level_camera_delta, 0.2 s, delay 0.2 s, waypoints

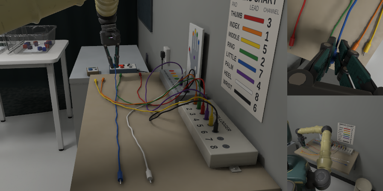R -134 342 1203, 10 99 -7, -97 9 -22, 10. Base. Camera 1219, 0 38 92, 100 0 0

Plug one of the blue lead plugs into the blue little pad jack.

R544478479480480477490
